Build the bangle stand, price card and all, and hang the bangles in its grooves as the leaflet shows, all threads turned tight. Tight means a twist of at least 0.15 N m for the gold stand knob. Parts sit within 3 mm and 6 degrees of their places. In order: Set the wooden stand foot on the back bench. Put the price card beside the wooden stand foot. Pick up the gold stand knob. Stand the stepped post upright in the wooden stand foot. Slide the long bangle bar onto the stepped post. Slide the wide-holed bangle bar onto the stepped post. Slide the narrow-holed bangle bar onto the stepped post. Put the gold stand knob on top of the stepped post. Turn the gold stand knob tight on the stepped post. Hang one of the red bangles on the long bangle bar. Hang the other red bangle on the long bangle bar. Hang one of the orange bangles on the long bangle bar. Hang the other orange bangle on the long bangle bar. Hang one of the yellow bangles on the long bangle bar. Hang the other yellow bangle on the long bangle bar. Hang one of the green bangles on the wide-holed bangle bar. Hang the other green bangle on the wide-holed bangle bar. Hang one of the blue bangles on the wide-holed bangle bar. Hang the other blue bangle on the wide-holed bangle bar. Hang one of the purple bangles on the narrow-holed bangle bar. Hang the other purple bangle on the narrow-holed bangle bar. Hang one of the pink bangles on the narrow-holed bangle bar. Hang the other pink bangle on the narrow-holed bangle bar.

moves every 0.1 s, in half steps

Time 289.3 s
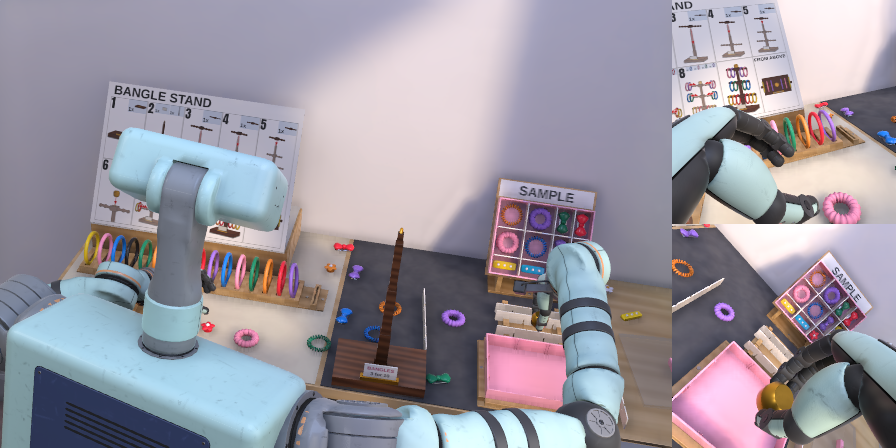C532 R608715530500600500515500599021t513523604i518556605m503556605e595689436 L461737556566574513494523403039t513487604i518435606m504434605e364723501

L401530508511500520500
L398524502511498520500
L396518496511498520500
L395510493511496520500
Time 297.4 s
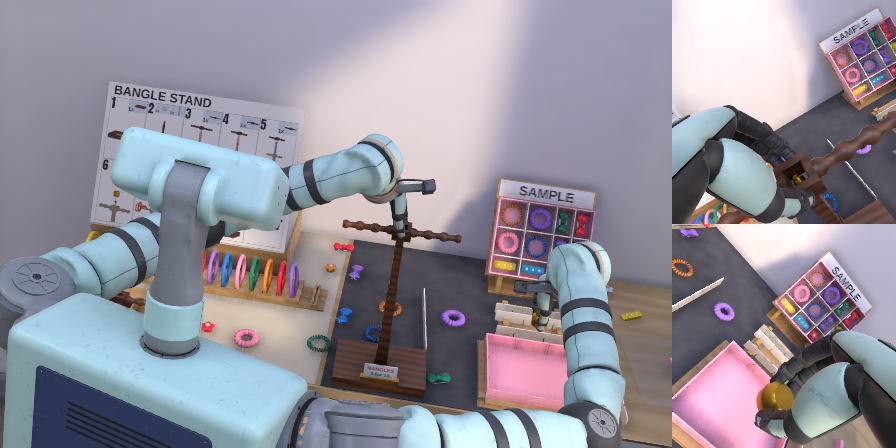C532 R608715530500600500515500599021t513523604i518556605m503556605e595688436 L546687547530595500493502400027t513481604i517442606m504441605e463677527

L497578497
L497576497
L498576499
L496568499
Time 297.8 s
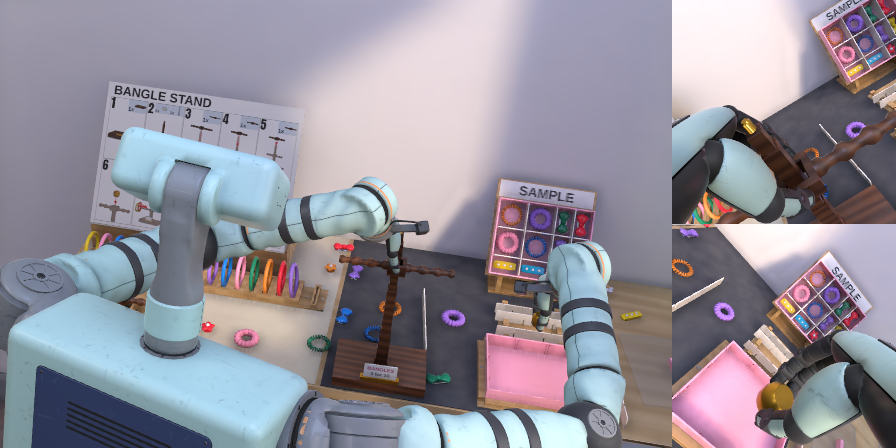C532 R608715530500600500515500599021t513523604i518556605m503556605e595688436 L546705547530595500493502400027t513481604i517442606m504441605e460689527

L495548497
L497538497
L498538499
L498548499
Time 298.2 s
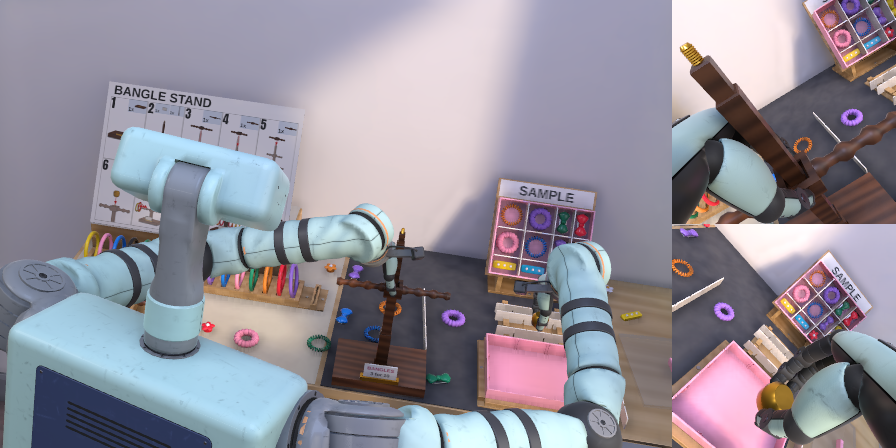C532 R608715530500600500515500599021t513523604i518556605m503556605e595688436 L546716547530595500493502400027t513481604i517442606m504441605e459695527

L498560499e491526498
L496568499e491528496
L496568499e492530494
L497556497
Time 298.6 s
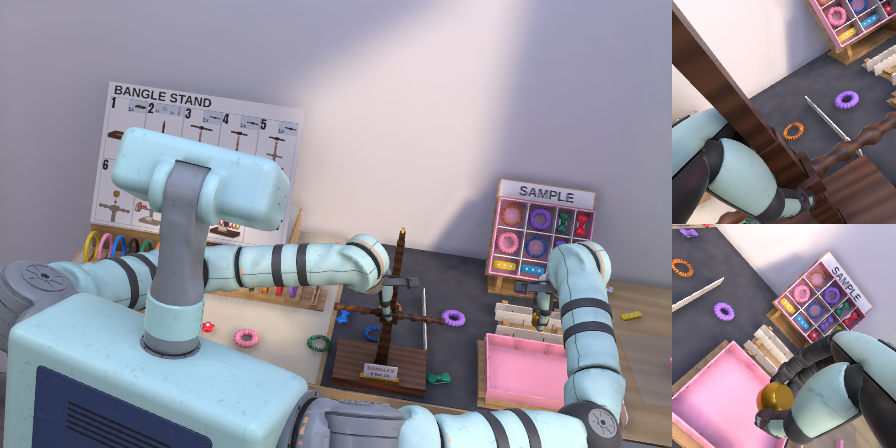C532 R608715530500600500515500599021t513523604i518556605m503556605e595688436 L546731547530595500493502400027t513481604i517442606m504441605e457701526

L497540497
L498520499
hold
hold
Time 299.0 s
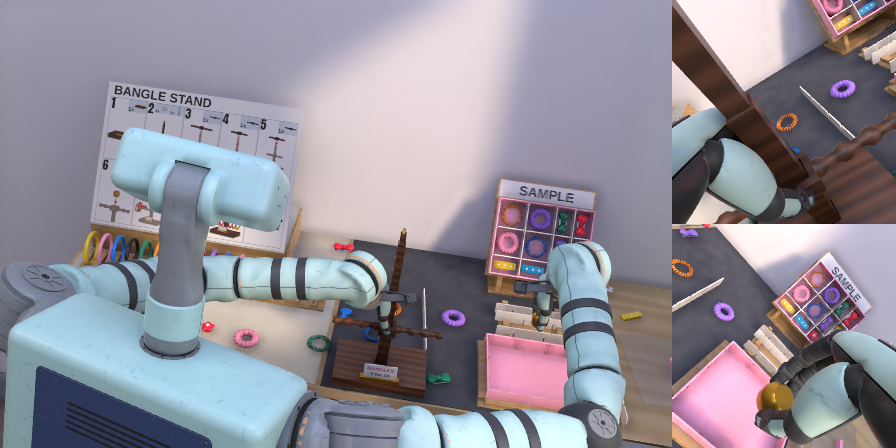C532 R608715530500600500515500599021t513523604i518556605m503556605e595688436 L546737547530595500493502400027t513481604i517442606m504441605e456704525

Rt502516496i499489497m501496499
L498500499
Lt501489497i500508498m500503499
L498500499t499500500i500501500m500501500
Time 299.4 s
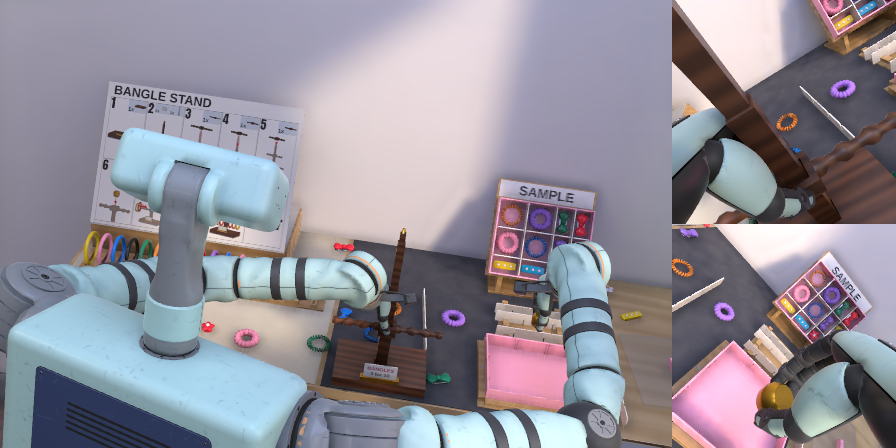C532 R608715530500600500515500599021t513523605i517556605m504556605e595688436 L546737547530595500493502400027t513481604i518442606m504441605e456704525

Lt500501500i500499500m500499500
Lt500501500i500498500m500498500
Lt500501500i500498500m500497500
Lt500502500i500497500m500497500
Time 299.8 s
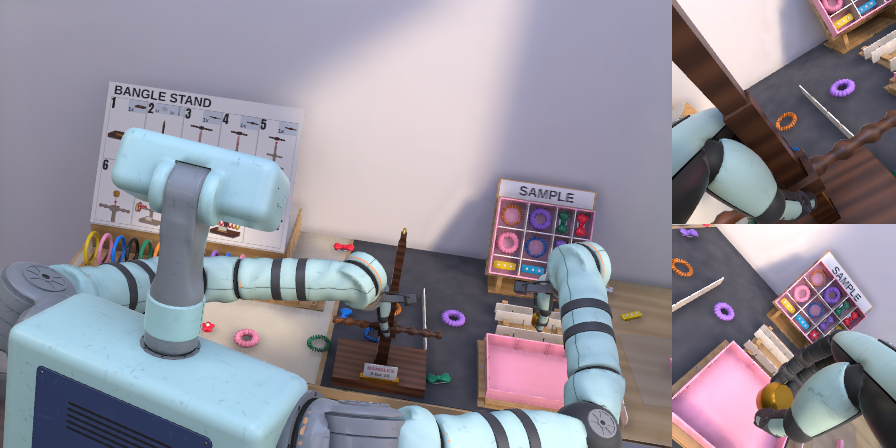C532 R608715530500600500515500599021t513523605i517556605m504556605e595688436 L546737547530595500493502400032t513483605i518439606m504439605e456704525

Lt500504500i500495500m500496500
hold
Lt500502500
hold
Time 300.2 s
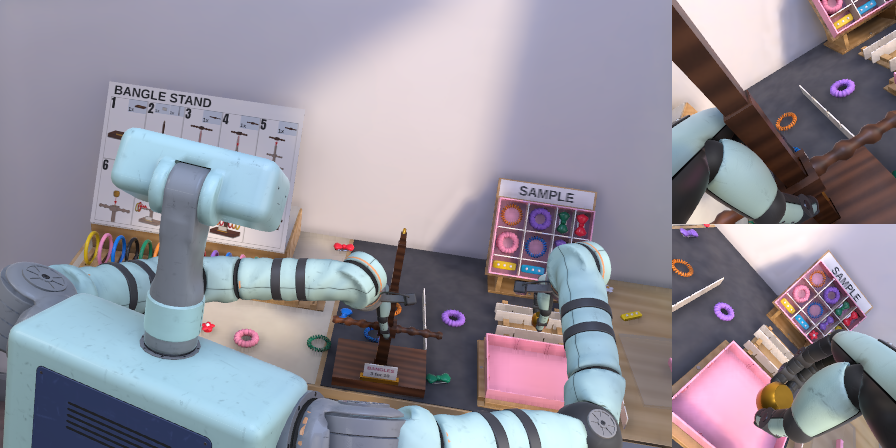C532 R608715530500600500515500599021t513523605i517556605m504556605e595688436 L546737547530595500493502400039t512486605i518435606m504435605e456704525

L488482501
L474456502
L447450509
L416464520498500500500e430504534
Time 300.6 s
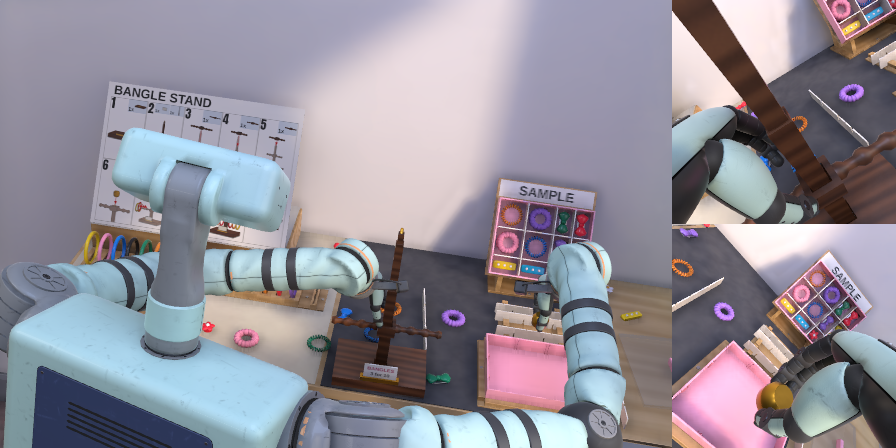C532 R608715530500600500515500599021t513523605i517556605m504556605e595688436 L540730548530595500493502400040t512487605i518434606m504435605e451704528

L398482529494500499500e410508536
L393494532487500499500
L393502534484500500500
L393508534482502500500
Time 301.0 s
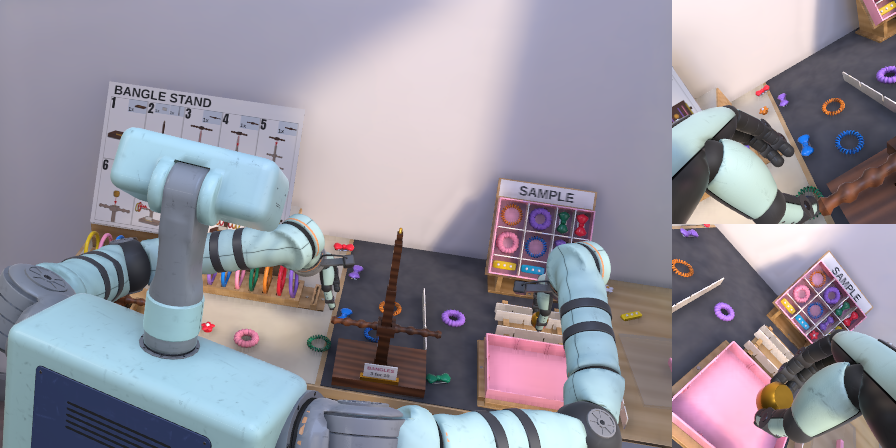C532 R608715530500600500515500599021t513523605i517556605m504556605e595688436 L518729555531595493493495400040t512487605i518434606m504435605e430706535

L393512534479502499500
L394514536481500498500
L394516536484498500500
L396518536484498500500
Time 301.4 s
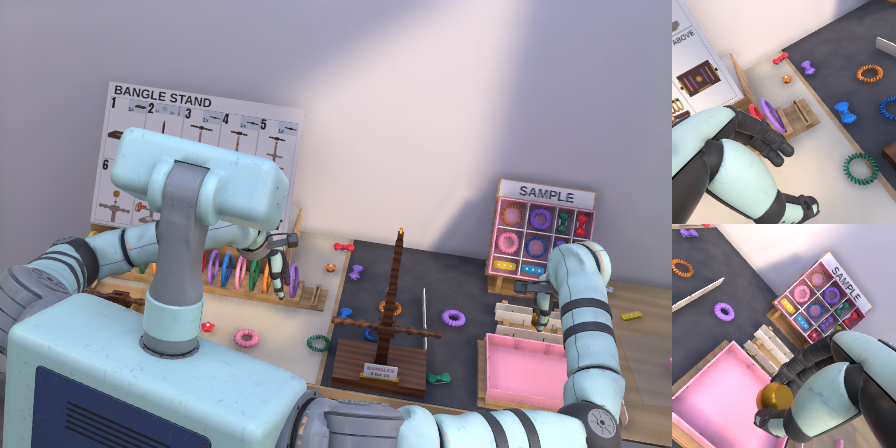C532 R608715530500600500515500599021t513523605i517556605m504556605e595688436 L495732563532592480492481402040t512487605i518434606m504435605e408708535

L397520533485500499500
L397522533486500501500
L397522533486498501500
L397522533488498501500
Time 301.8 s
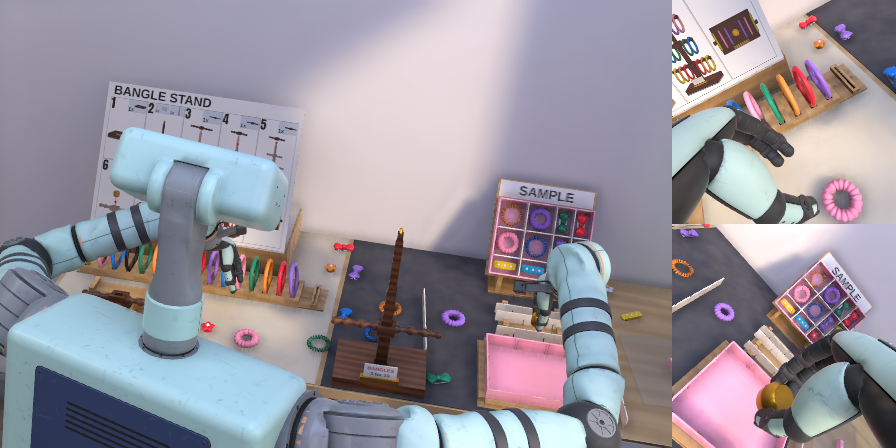C532 R608715530500600500515500599021t513523605i517556605m504556605e595688436 L473737571533590470493470405040t512487605i518434606m504435605e390707531

L397520533488500501500
L397516533488500501500
L399514533489500498500
L397514533489500498500e469496481
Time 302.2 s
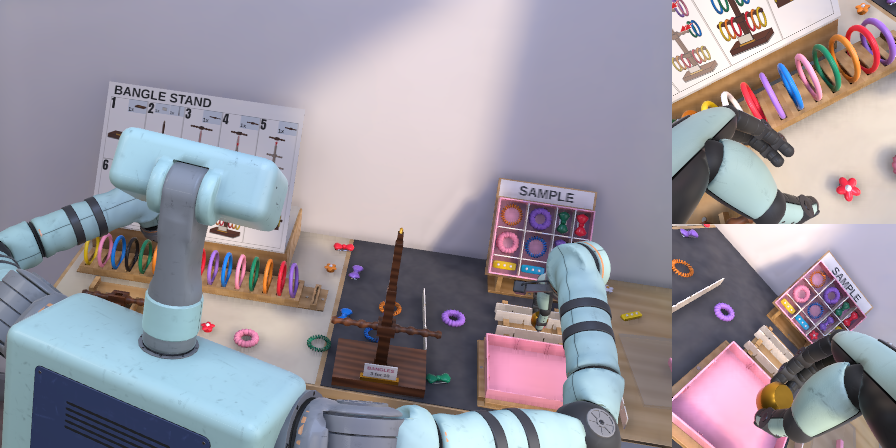C532 R608715530500600500515500599021t513523605i517556605m504556605e595688436 L450742579533586462493462408040t512487605i518434606m504435605e377704526

L397512533488500501500e478498485
L397512533488502501500
L397512533490502500500
L397510531490500500500
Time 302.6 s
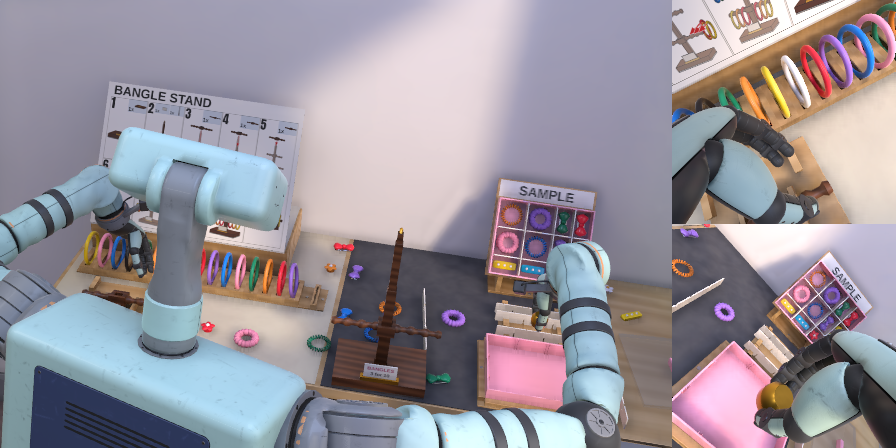C532 R608715530500600500515500599021t513523605i517556605m504556605e595688436 L427745587533582454492454412040t512487605i518434606m504435605e372703523

L418520518490500500500
L452538497
L480538486499500502500
L493518489
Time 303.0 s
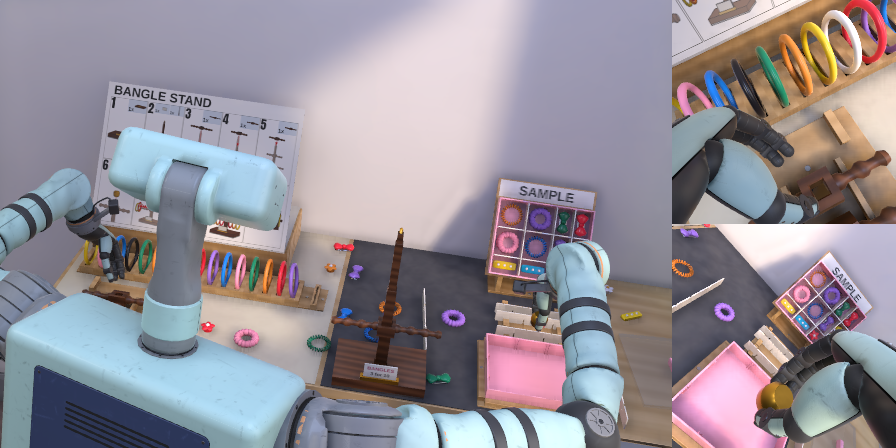C532 R608715530500600500515500599021t513523605i517556605m504556605e595688436 L415752588533580450492449414040t512487605i518434606m504435605e370704521

hold
Rt500516496m500495499 L501496498500500500500
hold
hold
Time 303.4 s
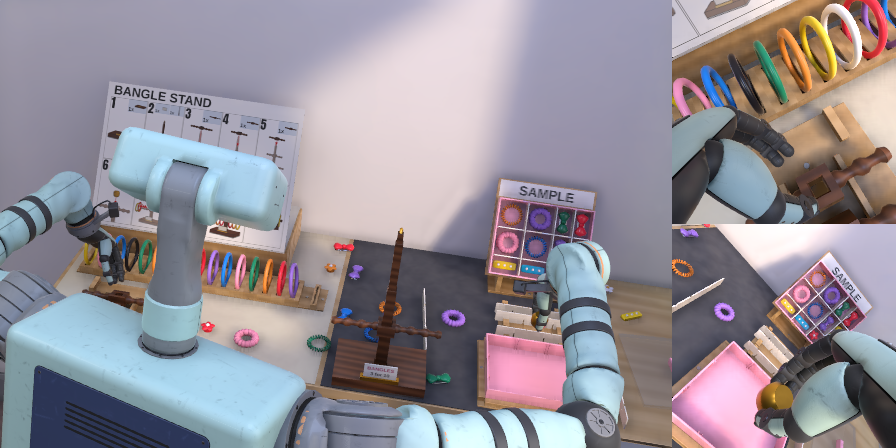C532 R608715530500600500515500599021t513522605i517556605m504556605e595688436 L415753588533580449492449414040t512487605i518434606m504435605e370704521

L503504489516504496500
L505510478530508495500
L506512476532508494500
L507512478527506493500
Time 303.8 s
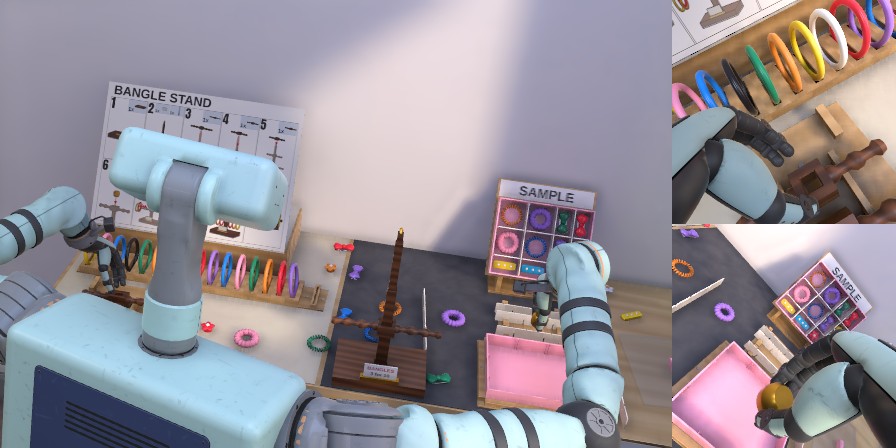C532 R608715530500600500515500599021t513522605i517556605m504556605e595688436 L416755585533586462486465407040t512487605i518434606m504435605e364707514

L508514484516502496500
L508514490
hold
hold
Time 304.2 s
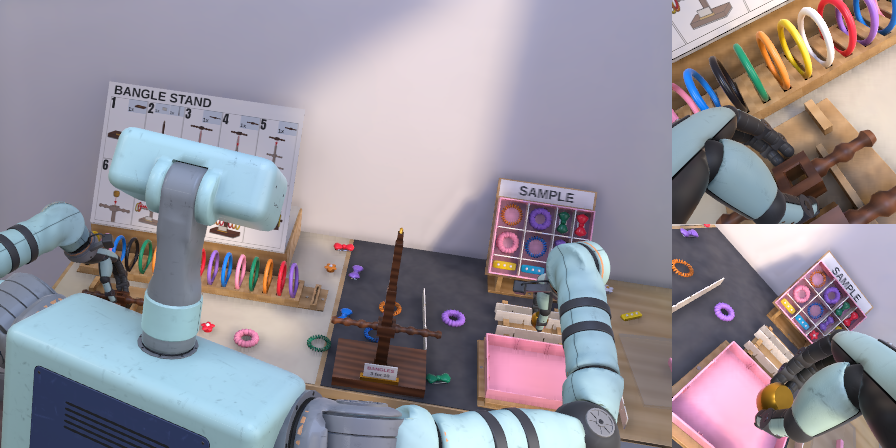C532 R608715531500600500515500599021t513522605i517556605m504556605e595688436 L417758583534588468485471405040t512487605i518434606m504435605e362710510

Lt500496500i500504500m500502501
Lt500494500i500506500m500504501
Li500506500m500505500
Lt500495500i500507500m500506500
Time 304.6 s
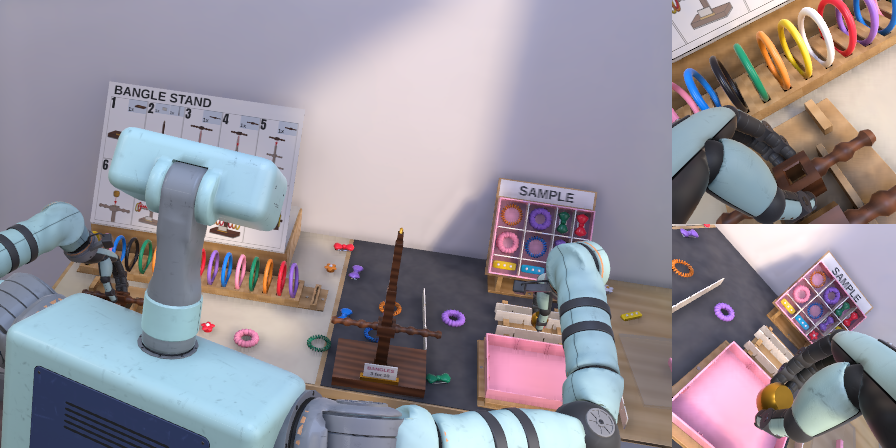C532 R608715530500600500515500599021t513522605i517556605m504556605e595688436 L417758583534588468485471405031t513482605i518439606m504438606e362710510

Lt500501500i500502500m500506500
Lm500506500
Rt502516495i500490497 Lt501491498i500507498m500502499
Lt502481496i500512497m500503498
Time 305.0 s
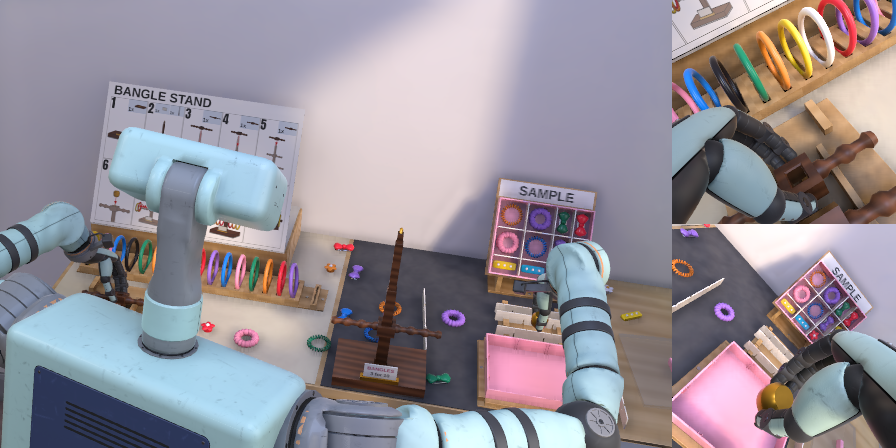C532 R608715530500600500515500599021t513522605i517556605m504556605e595688436 L417758583534588468485471405030t513484605i518441606m504443606e362710510

Lt502474492i499515495m500505497
Lt502476493
Li499516495m500507497
hold
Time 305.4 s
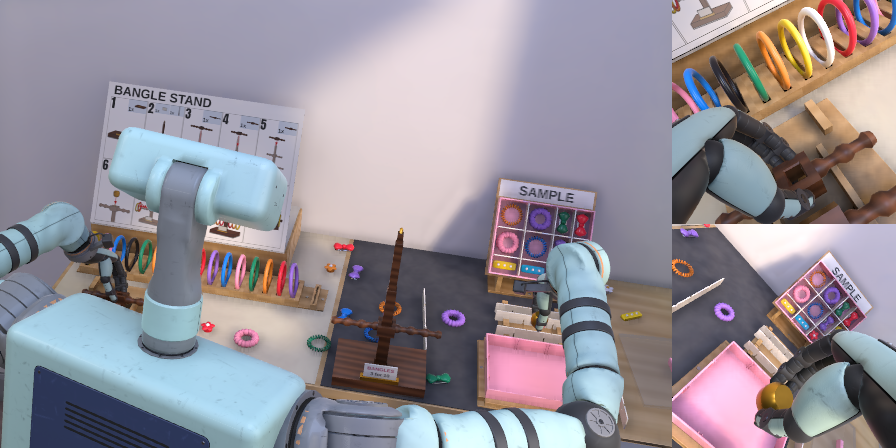C532 R608715530500600500515500599021t513523605i518556605m504556605e595688436 L417758583534588468485471405027t512481604i517442605m504442605e362710510

Lm500507498
L500494498
L500474498
L503448497
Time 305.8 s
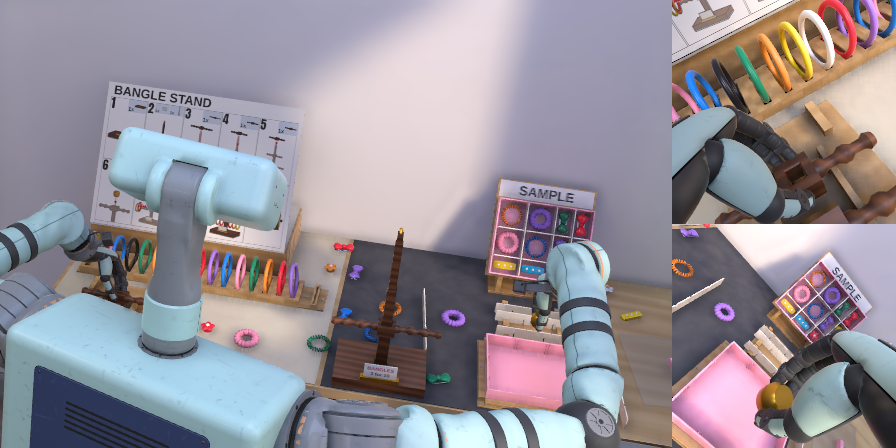C532 R608715530500600500515500599021t513523605i518556605m504556605e595688436 L417756583534588468485471405027t512481604i518442605m503442605e362709510

L518428491502500500500e494474510
L537414485
L559418479504500499500
L576428475506500499500
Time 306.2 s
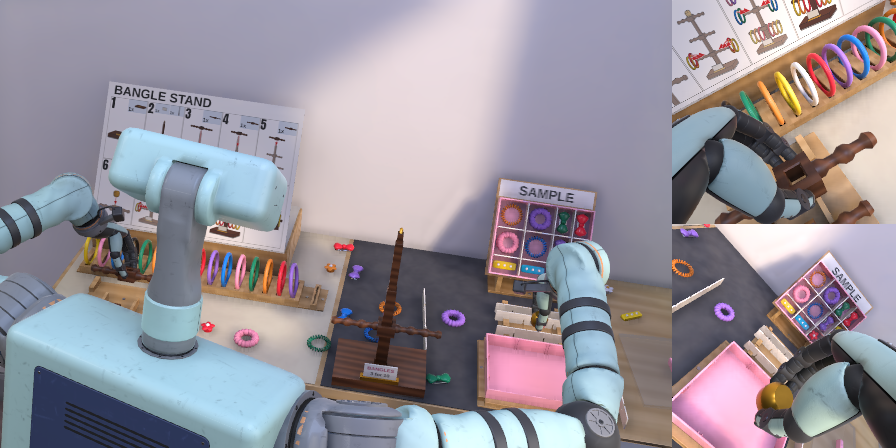C532 R608715530500600500515500599021t513523605i518556605m504556605e595688436 L426740581534589470485473405027t512481604i518442605m503442605e360701513

L582432472
L582432472504500499500
L581434470506500499500
L581434470505500497500e541490540
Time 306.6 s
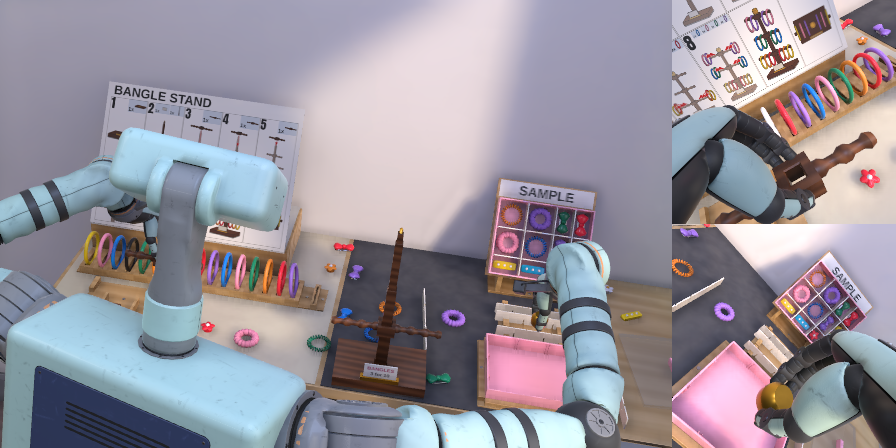C532 R608715530500600500515500599021t513523605i518556605m504556605e595689436 L444726575535590473485477404027t512481604i518442605m503442605e365695520

L582432472505500497500e547490542
L582434472506500499500e554484544
L582434472504500499500e561480547
L582434472504500499500e565478546
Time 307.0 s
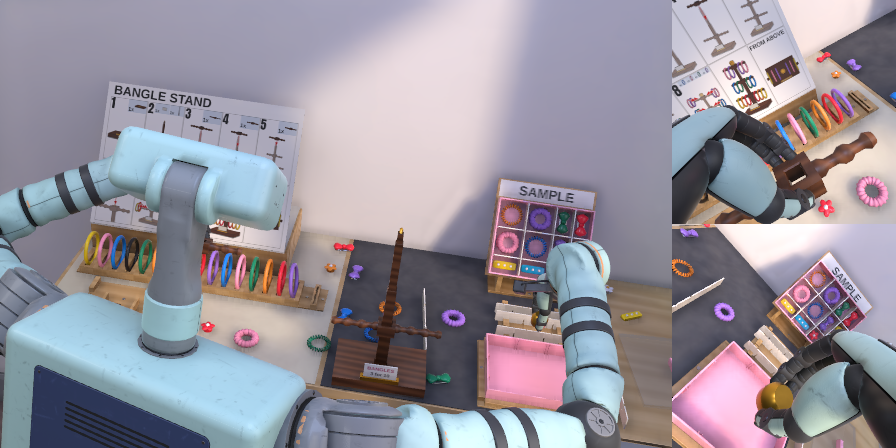C532 R608715530500600500515500599021t513523605i518556605m504556605e595688436 L462712569536591477486481403027t512481604i518442605m503442605e377691529

L581434470506500499500e571474545
L581432470505500497500
L581432470505500497500
L581432470506500499500
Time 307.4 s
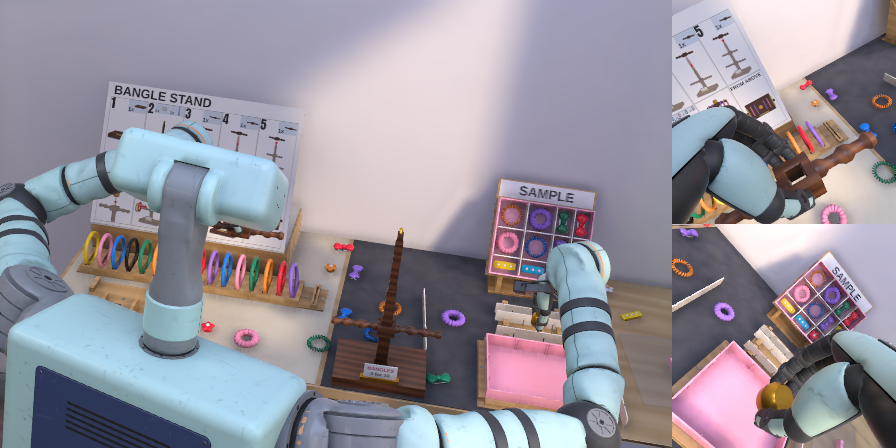C532 R608715530500600500515500599021t513523605i518556605m504556605e595688436 L480698562537591481486485402027t512481604i518442605m503442605e392684538

L581434470506500499500
L582434472506500499500
L582438472506500499500e592462513
L586442473505498497500e596466505
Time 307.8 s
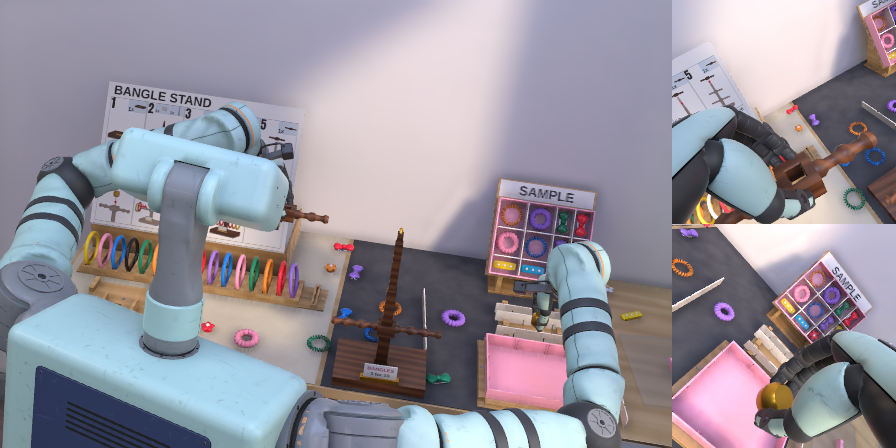C532 R608715530500600500515500599021t513523605i518556605m504556605e595688436 L499684556536592485486489402027t512481604i518442605m503442605e412673542

L590452474505498497500e600468498
L595462475506500499500
L598474478506500499500
L601484482505500497500
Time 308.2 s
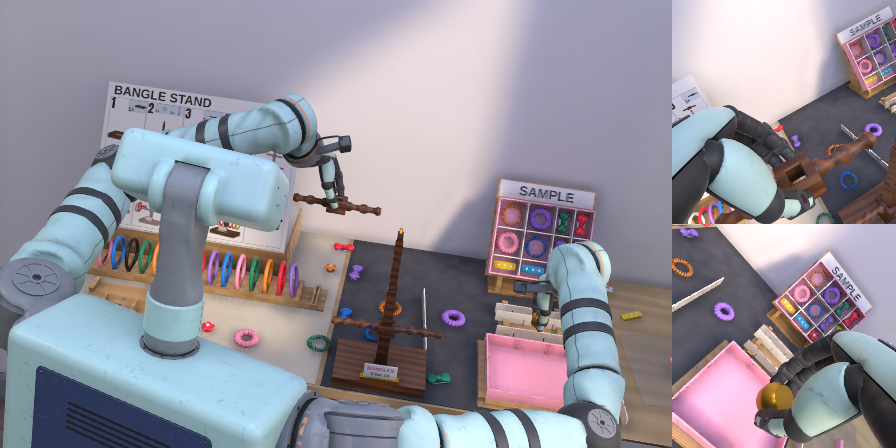C532 R608715530500600500515500599021t513523605i518556605m504556605e595688436 L521676551537592488487493401027t512481604i518442605m503442605e434665540

L603490483505500497500
L597496485505500497500
L577506487
L551516492503500497500
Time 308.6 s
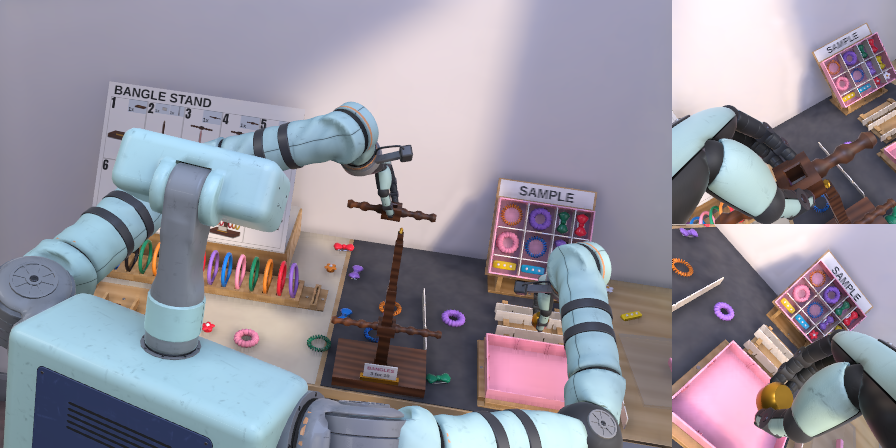C532 R608715530500600500515500599021t513523605i518556605m504556605e595688436 L540675548537592490486495401027t512481604i518442605m503442605e453663532

L524512496
Rt502516495m500495497
hold
hold
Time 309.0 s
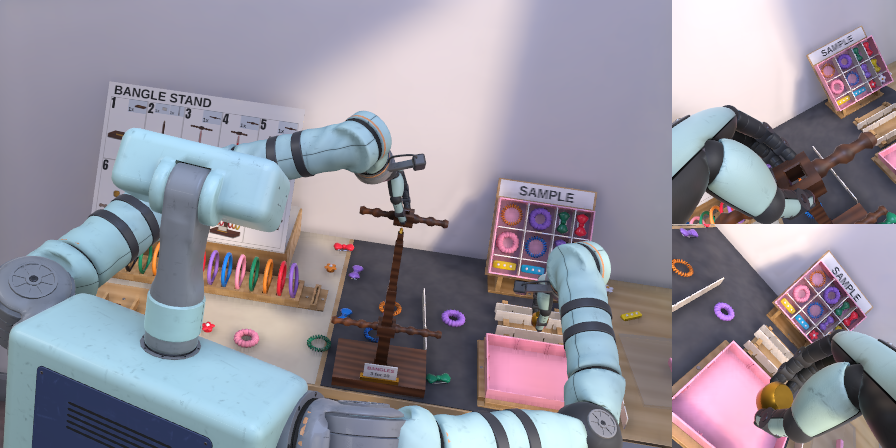C532 R608715530500600500515500599021t514523605i518556605m504556604e595688436 L546677547538592491486496401027t512481604i518442605m503442605e456664531

hold
hold
hold
hold
hold
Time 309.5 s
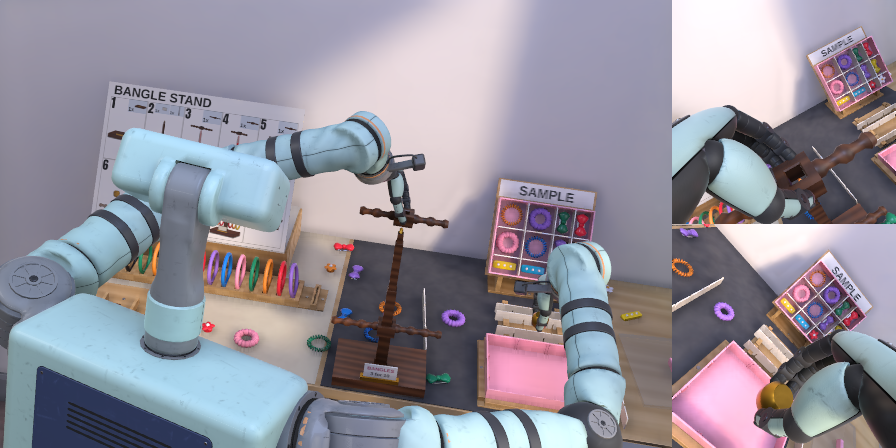C532 R608715530500600500515500599021t514523605i518556605m504556604e595688436 L546678547538592491486496401027t512481604i518442605m503442605e456664531

L493514498507498496500
L493532498515496494500
L495542497
L496542499504498499500
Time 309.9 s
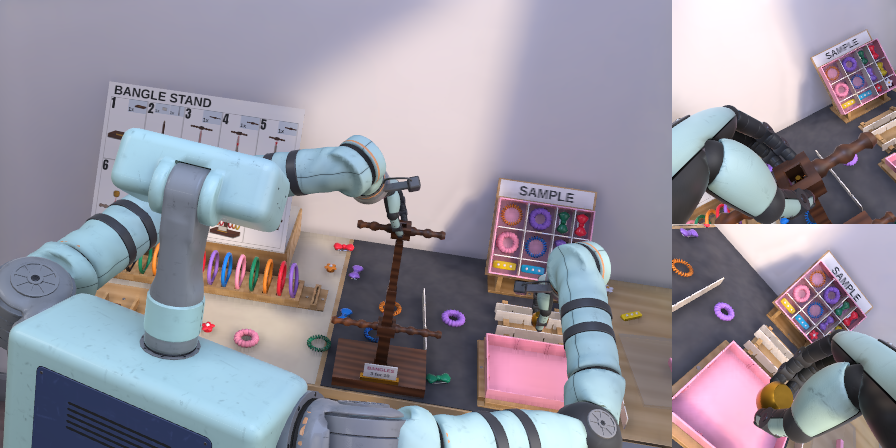C532 R608715530500600500515500599021t514523605i518556605m504556604e595688436 L545685547541591498488504401027t512481604i518442605m503442605e454669533

L498540499
L498538499
L496552499
L496566499
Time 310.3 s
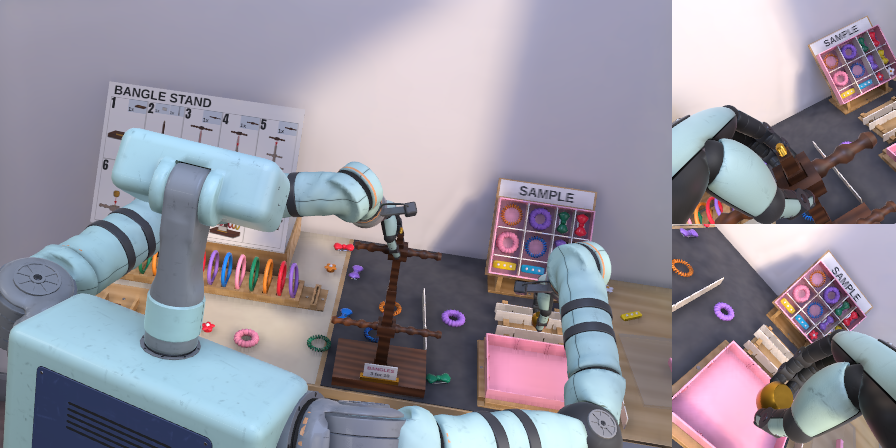C532 R608715530500600500515500599021t514523605i518556605m504556604e595688436 L545697548541591499489504401027t512481604i518442605m503442605e453675534

L496574499
L498572499
L497554497
L497534497
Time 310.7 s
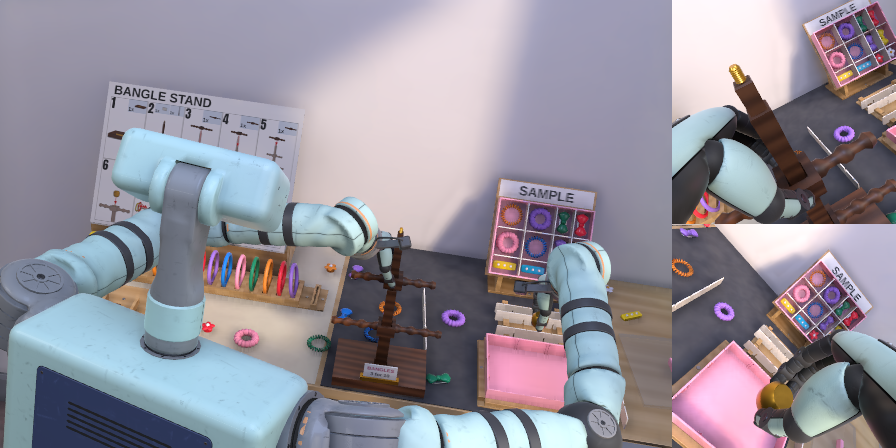C532 R608715530500600500515500599021t514523605i518556605m504556604e595688436 L545711547541591499489504401027t512481604i518442605m503442605e451684534

L498516499
hold
Rt500516495m500496499
hold
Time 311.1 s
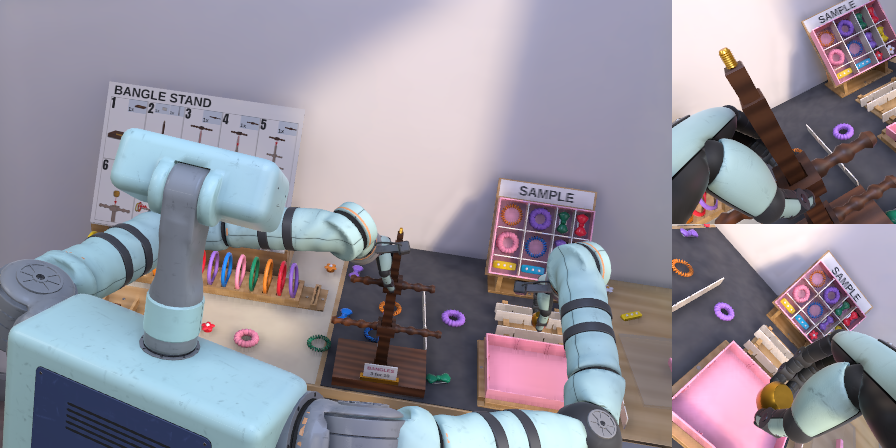C532 R608715530500600500515500599021t513523605i518556605m504556604e595688436 L545712547541591499489504401027t512481604i518442605m503442605e451686534

Lt501483496i500512497m500505499
Lt500494499i500504499m500502499
Lt500501500i500499500m500499500
Lt500501500
Lt500501500i500498500m500498500
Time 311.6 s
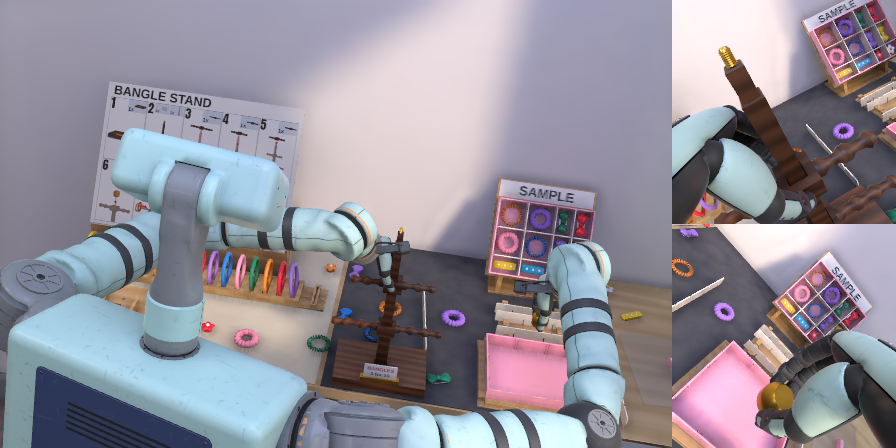C532 R608715530500600500515500599021t513523604i518556605m504557605e595689436 L545713548541591499489504401030t512483605i518441606m503441605e451686534

Lt500502500i500498500m500497500
Lt500505500i500494500m500495500
Lt500504500
Lt500502500i500497500
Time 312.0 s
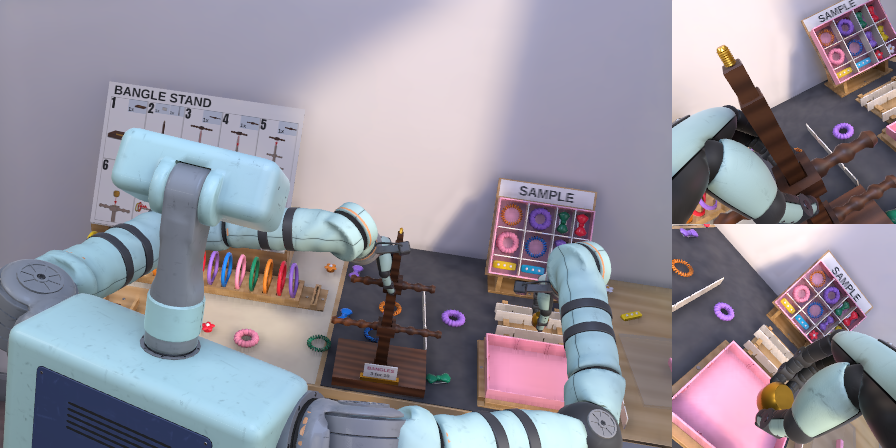C532 R608715530500600500515500599021t513523604i518556605m504557605e595688436 L546713548541591499489504401039t512487605i518436606m503436605e451686534

hold
L493492498t500499500
L479472497500498500500
L459454493503496497500
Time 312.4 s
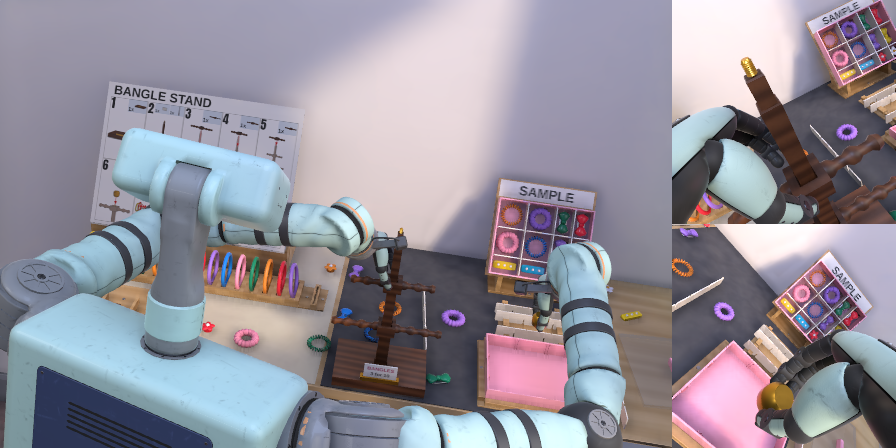C532 R608715530500600500515500599021t513523604i518556605m504557605e595688436 L543709547541591500490504401039t512487605i518435606m503435605e450685534

L432464482508488492500
Rt502516495 L406482476511480487500
L394494487508482490500
L395498499501488498500
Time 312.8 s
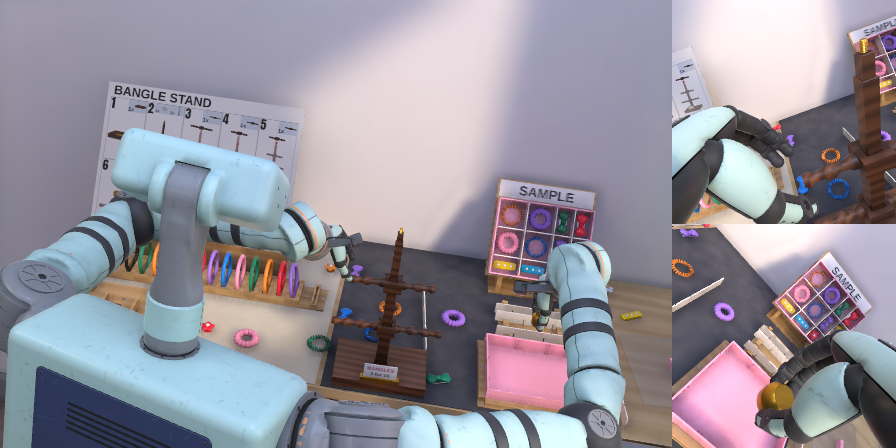C532 R608715530500600500515500599021t513523604i518556605m504556605e595688436 L523705545548587511502511401039t512486605i518435606m503435605e435685540

L396500513496496501500
L396502521493500504500
L395510524491504506500
L397516525493506506500
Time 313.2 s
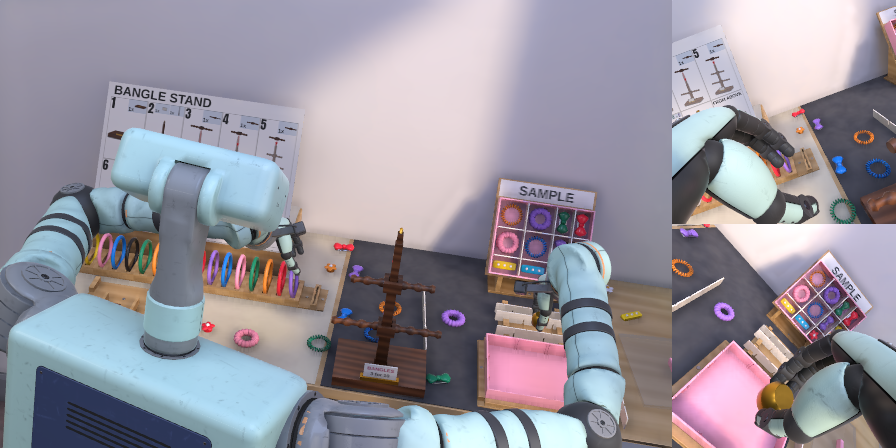C532 R608715530500600500515500599021t513523604i518556605m504556605e595689436 L501707550546589506501507400039t512486605i518435606m503435605e413686542

L399524525495506505500
L400532520497506505500
L404538519500508502500
L408544518502508501500
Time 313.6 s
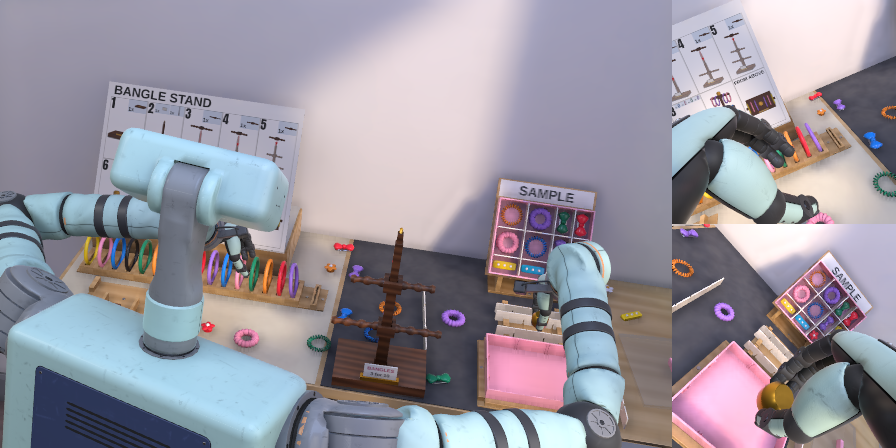C532 R608715530500600500515500599021t513523604i518556605m504556605e595689436 L479715555545589503495506400039t512486605i518435606m503435605e387688536

L409548516502508501500
L409550516502508501500
L409548516502508501500
L409546516504508501500
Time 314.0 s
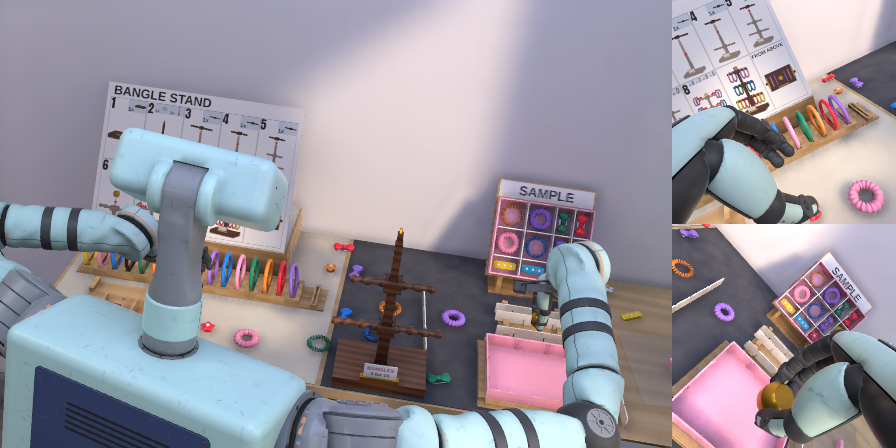C532 R608715530500600500515500599021t513523604i518556605m504556605e595689436 L459726559544590502489508401039t512486605i518435606m503435605e366686523

L407542516506506501500
L405540515506504501500
L404536513509502502500
L402532514511500502500
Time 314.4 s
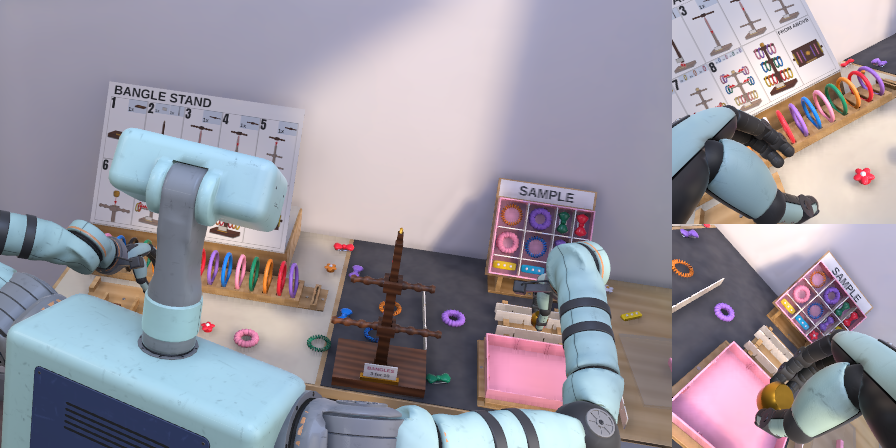C532 R608715530500600500515500599021t513523604i518556605m504556605e595689436 L438735563543590507486515402039t512486605i518435606m503435605e353674509

L400528512510500500500
L400526510513498501500
L400526510513498501500
L407530508513500501500
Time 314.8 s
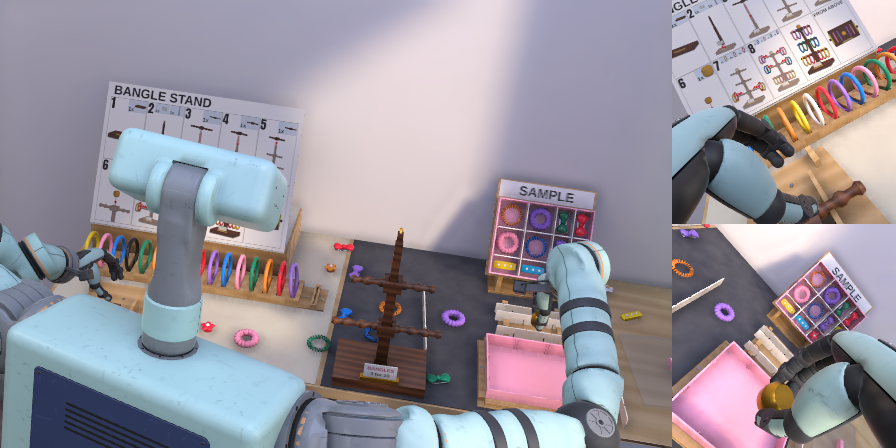C532 R608715530500600500515500599021t513523604i518556605m504556605e595689436 L419741567543589514486522403039t512486605i518435606m503435605e351662502

L440544508509500502500e488528495
L475550508e477572491
L495534505e484560494
Le496522499
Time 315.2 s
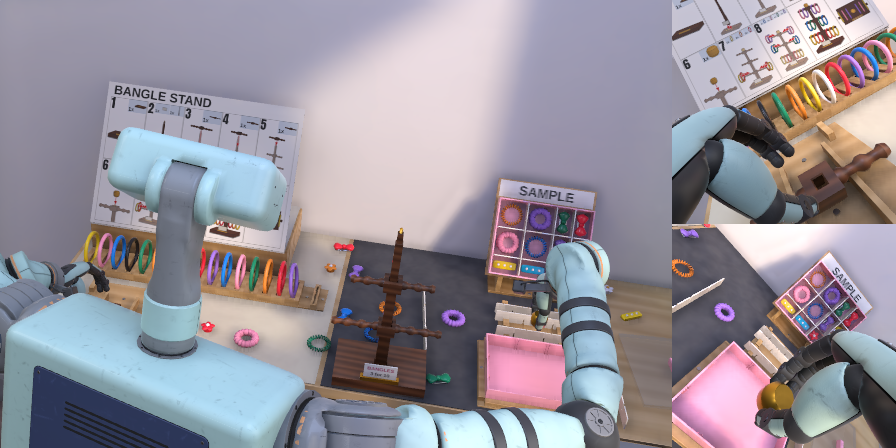C532 R608715531500600500515500599021t513523604i518556605m504556605e595689436 L411751569543589517486525404039t512486605i518435606m503435605e348671501

hold
L499494496502500500500
hold
hold
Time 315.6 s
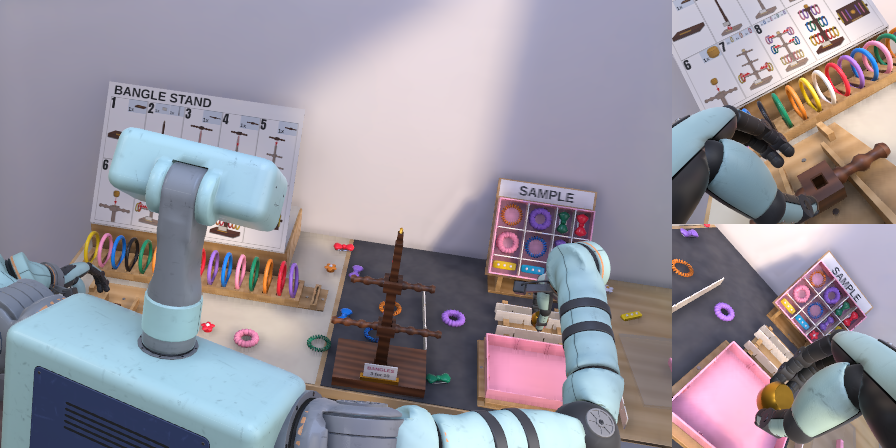C532 R608715530500600500515500599021t513523604i518556605m504556605e595688436 L411751569543589518486526405039t512486605i518435606m503435605e348671500

L506512501500498502500
L515528504
L515526504
L511516502
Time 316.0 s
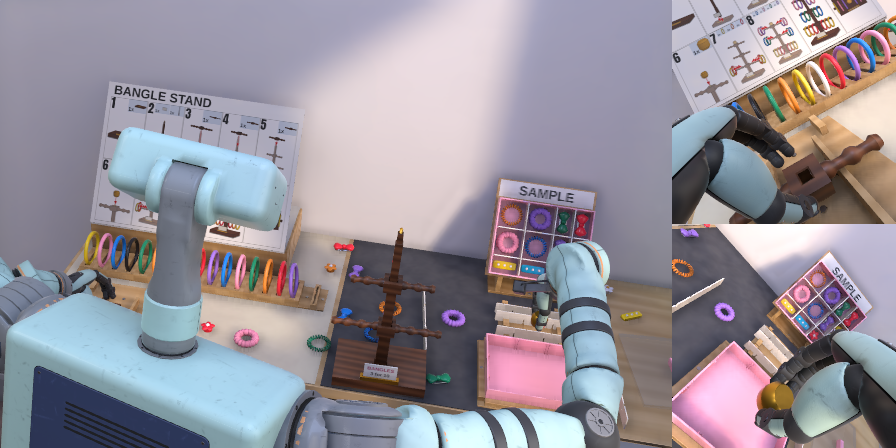C532 R608715531500600500515500599021t513523604i518556605m504556605e595688436 L414756570542589518486526404039t512486605i518435606m503435605e348678502

L506510501
L504508499
L503504497
hold
